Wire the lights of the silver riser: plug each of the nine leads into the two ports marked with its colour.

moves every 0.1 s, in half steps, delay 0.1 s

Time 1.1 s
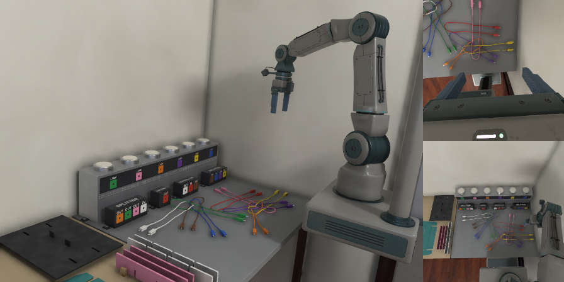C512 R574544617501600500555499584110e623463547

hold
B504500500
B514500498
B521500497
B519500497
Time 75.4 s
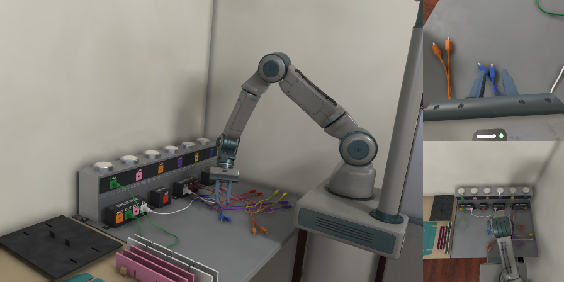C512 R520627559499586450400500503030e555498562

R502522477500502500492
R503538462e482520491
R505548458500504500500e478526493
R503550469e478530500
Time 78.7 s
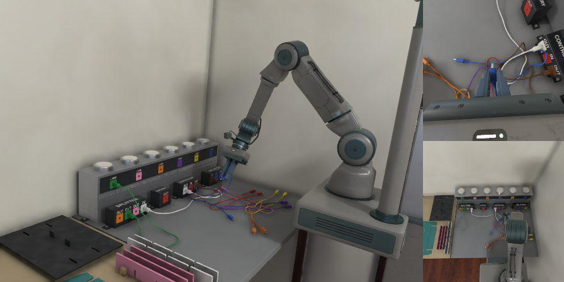C512 R522612592462587468436500577012e570487570

R510494604500564500500e508502519
R521498602500564500500
R530500601500564500500
R534502600500562500500
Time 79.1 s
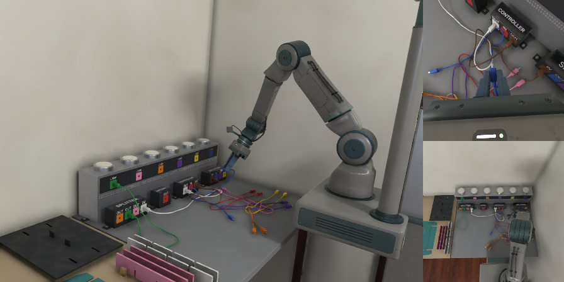C512 R524611614451587488478501598012e572487574

R533502603500560500500
R525504609500558500500
R512504610500554500500
R494500605502544499500e476532518
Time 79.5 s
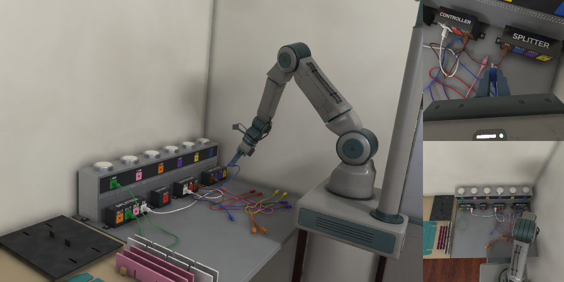C512 R531611636451587510522501598012e573489579

R478498597502534499500e471536515
R469496586500528500500e468540514
R467494576500522500500
R473494557501516502500
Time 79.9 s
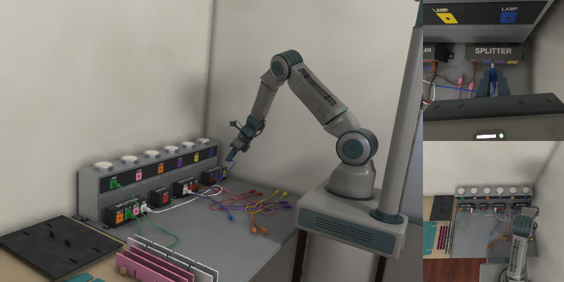C512 R528611657456587523548501588012e568497583

R481496537503510501500
R493498519
hold
hold
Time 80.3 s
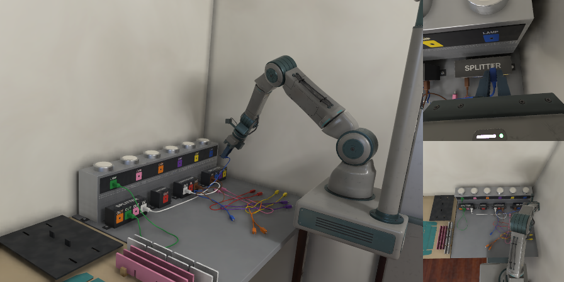C512 R523611666458587528555500583012e565502585

hold
hold
R488500508
R475500517501500502500
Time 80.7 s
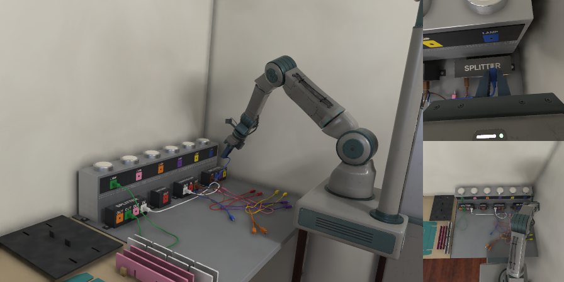C512 R523611666458586528555500584012e565502585

R462500526503500505500
R457500529
R462500526502502503500
R469500521
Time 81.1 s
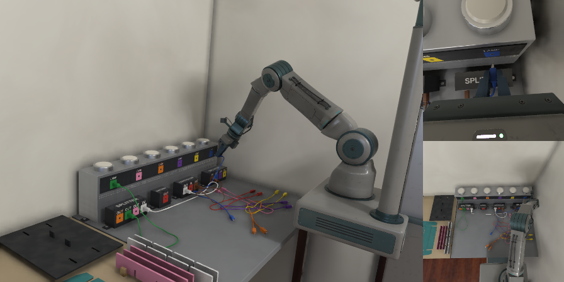C512 R516611671456585529555500583012e562506587

R475498517501500502500
R478498515
R481498511
R481498511
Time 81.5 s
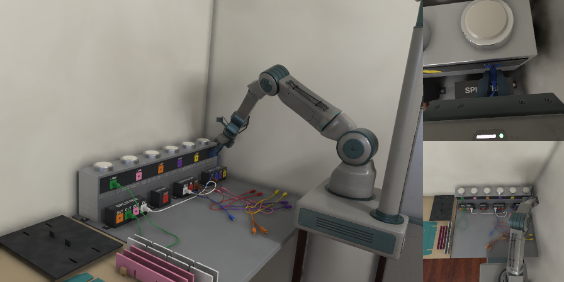C512 R511611674456585529556500583012e560510588

R487498509
hold
hold
R495498503e498500497
R502498499
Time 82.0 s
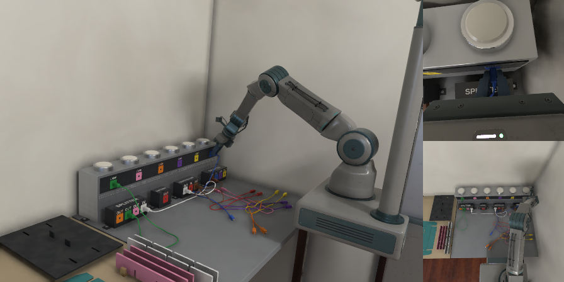C512 R511611674456585529556500583012e560512588

R503498498
R502498496500500500518
hold
hold
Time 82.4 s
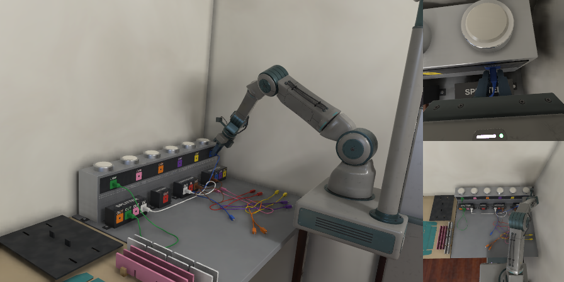C512 R511611674456585530556500583029e559511588

hold
hold
R506490498
R511480495
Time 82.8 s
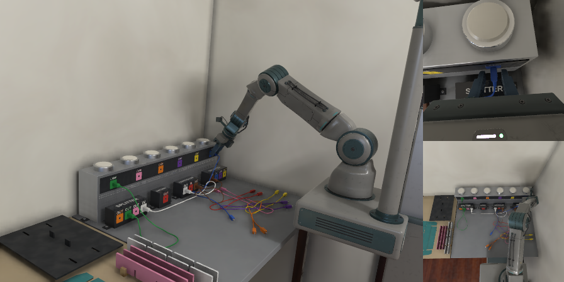C512 R511611674456585529556500583030e559511587

R520470479501494502500
R531470460500486500500
R545480438500476500500
R554496420500466500500e544444490
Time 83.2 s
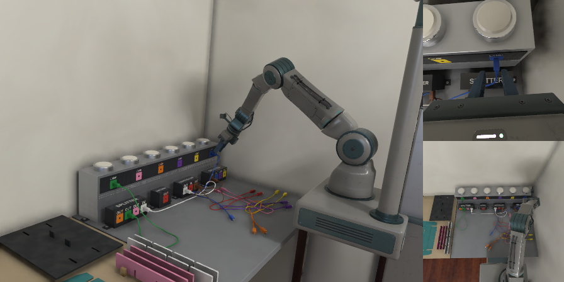C512 R516605668454585527550500587030e563504585

R554508408500458500500
R543514403499450498500
R528520406501444497500
R513522409501438497500
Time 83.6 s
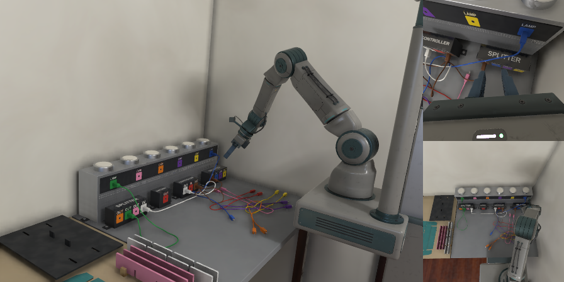C512 R526607649448585511520500598030e572493584

R498522412499436498500
R492522416499434498500
R483522422500434500500e481518501
R477520424500434500500
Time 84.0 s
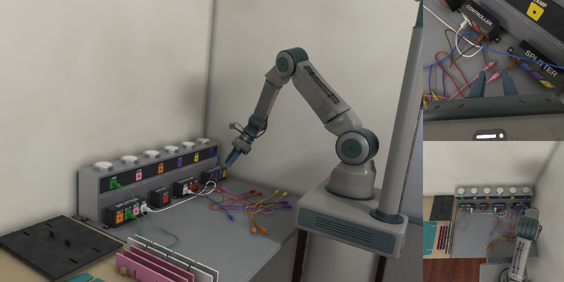C512 R526611630450585486474500596030e574493584

R479518422499434498500
R487516420501436497500
R497512413502436499500
R504508406500436500500
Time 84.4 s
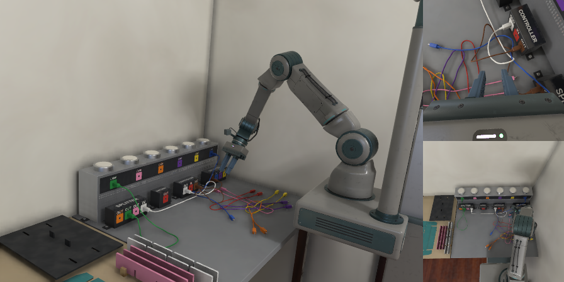C512 R522615614462586465432500573030e569496583

R512506403500436500500e480496470
R514508403502434499500e478496464
R513510402502434499500e477498462
R513514402502436499500e477500462
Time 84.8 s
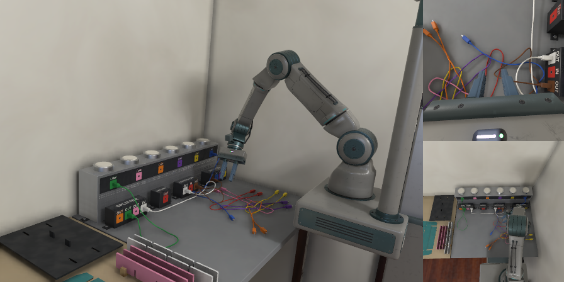C512 R525616593483586452406500533030e565496578

R513520405500438500500e475504459
R513526409500438500500e472510459
R512532414500442500500e473512467
R512534424502450499500e480512485
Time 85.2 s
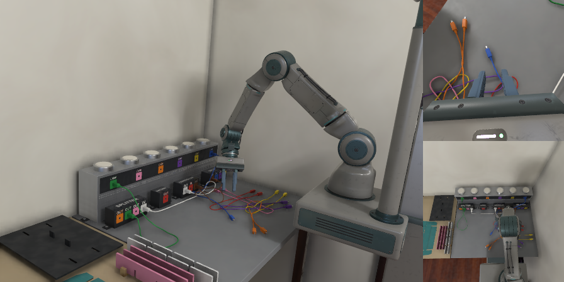C512 R527621574506586450401500488030e560497569

R510530443502464499500e490510500
R505520465500476500500e497508507
R503508483e500504507
hold
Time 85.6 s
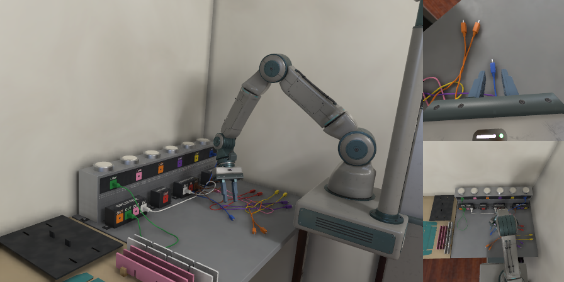C512 R529626563518586453407500464030e557499568

R500500500500500500500
hold
R500502500
R503512498e502506513
R506526494e501514526
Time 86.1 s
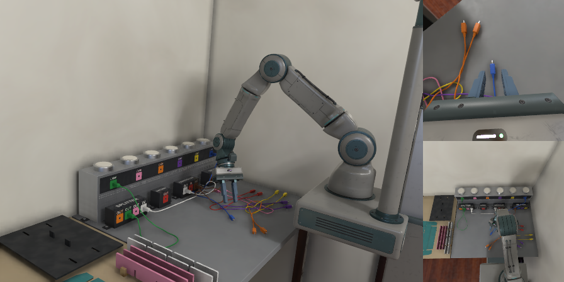C512 R529627563518586453407500464030e557499568

R508542490500502500500e500526539
R508552487e497534546
R507550488e496534541
R503540493e494528526
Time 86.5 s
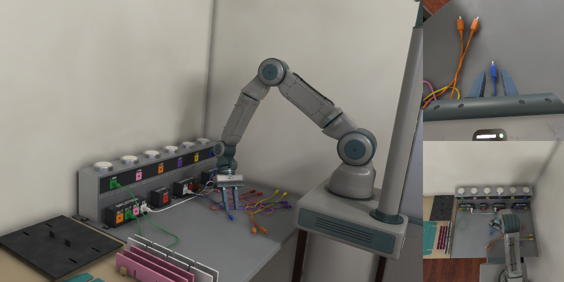C512 R530635561518586453406500465030e556504576

R501526497
R500514500500500500470
hold
hold
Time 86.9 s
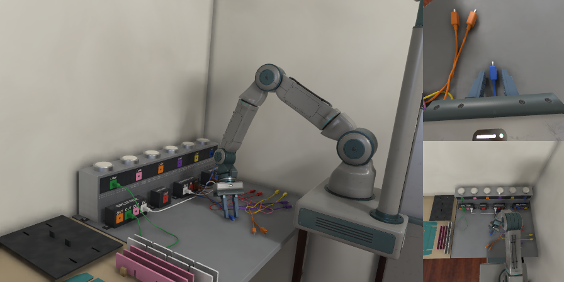C512 R531640560518586453406500465030e555509579

hold
hold
hold
R499502498
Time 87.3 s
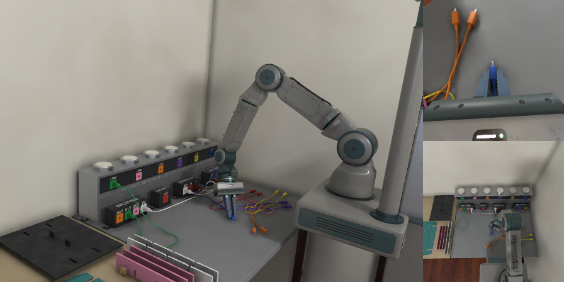C512 R531640560518586453406500465012e555509579

R499494498
R498480501501502502500
R500458510500512500500
R501442519500522500500
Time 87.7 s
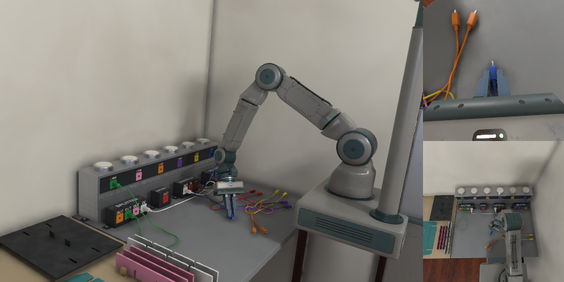C512 R531639560517587453406500465012e556507579

R501432533500538500500
R501430548500552500500
R502436557497560499500
R502446559497562499500e557456510
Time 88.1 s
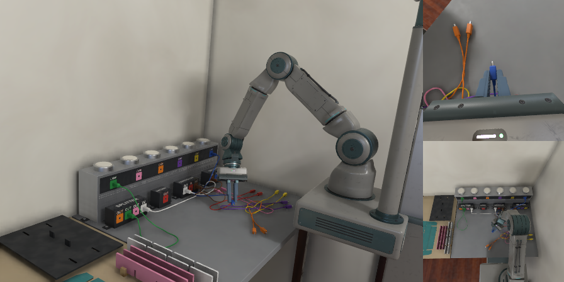C512 R530625567504587451400500491012e566496580

R500454560500562500500e551462504
R501462562500564500500e548466504
R502468564500564500500
R502476567500564500500
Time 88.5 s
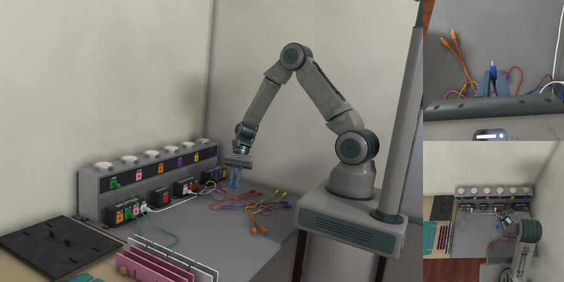C512 R531615579482587453407500536012e578488582

R500482568500562500500
R499488570500562500500
R501494569500564500500
R500496572500564500500
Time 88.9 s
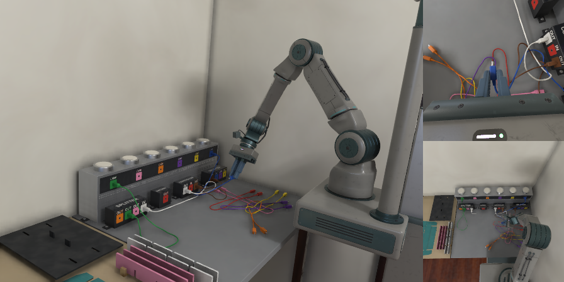C512 R531611594463587466433500574012e586484584

R500500575500564500500
R502504578500564500500
R503510580500564500500e508506516
R503516583501562502500e503512519
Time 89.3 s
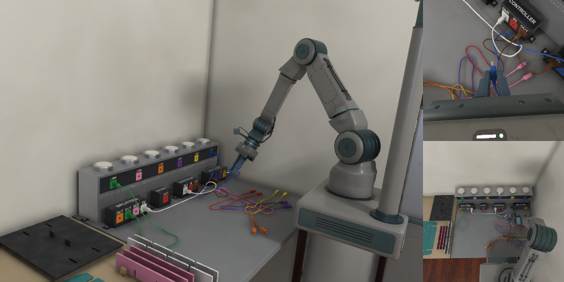C512 R531611609452587487474500597012e590483586

R503528587501562502500
R508542586500562500500
R506552583500558500500
R503560575500550500500
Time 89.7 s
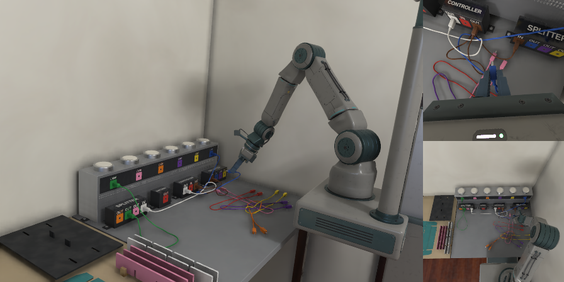C512 R532617627451586509519500598012e590488592

R497562567502542499500
R494558559503534501500
R493544543501524502500
R496530527500514500500
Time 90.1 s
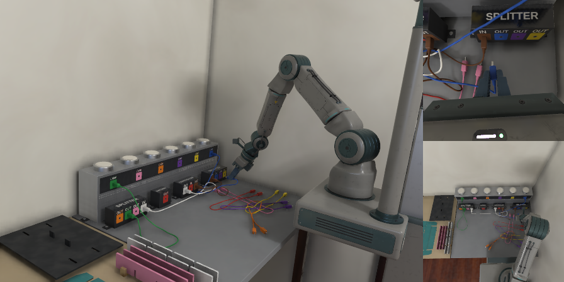C512 R532630641456587524549500587012e578499595

R499514513
hold
hold
hold
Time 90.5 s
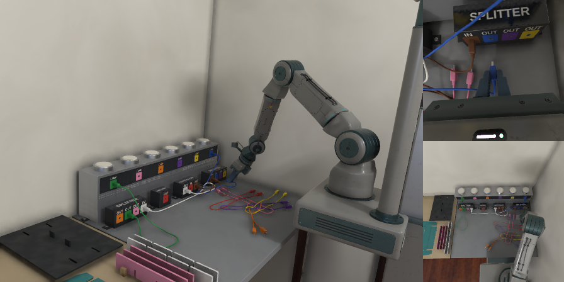C512 R532634645458587527554500584012e574503596

R490500507
R477500516501502502500
R465500524e503514515
R457500526e507516522
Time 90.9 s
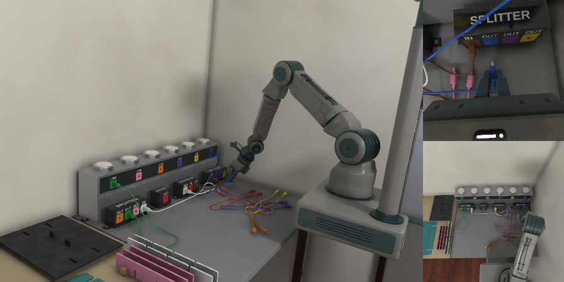C512 R530634646458586527555500584012e574504597

R464500525e511516524
R470500520
R475498517
R480500513
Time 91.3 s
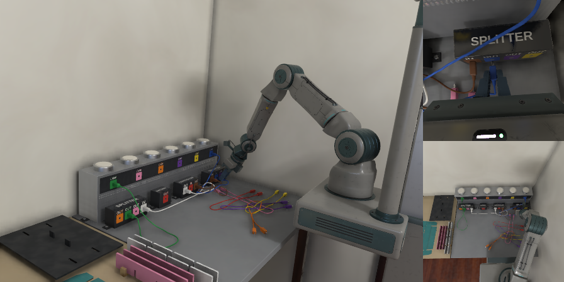C512 R522634651458586528555500583012e576507602

R482500512
R482500512
hold
R485500510
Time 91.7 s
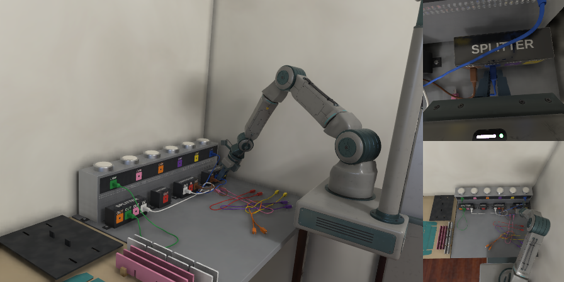C512 R520634652459587527555500583012e579509605

hold
hold
R495500503
R502500499
R503500498
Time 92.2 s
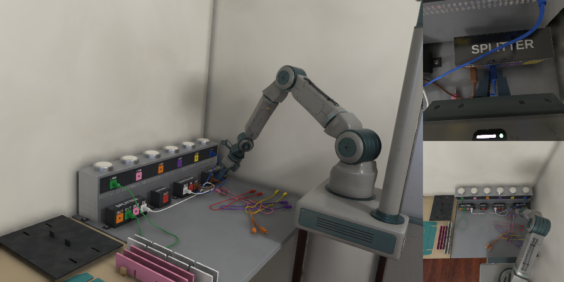C512 R520634652458587527555500583012e579509604

R503500498501500502518
hold
hold
R500498500
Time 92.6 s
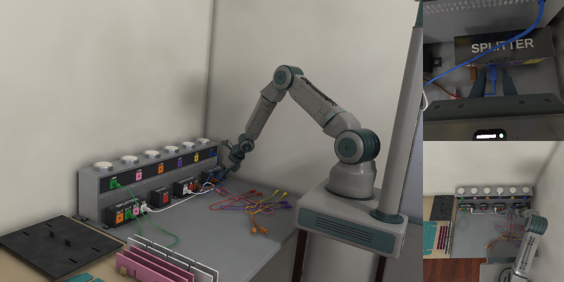C512 R520635652457586528555500583030e576508602

R500498500
R503490498
R510480493
R523462487500508500500
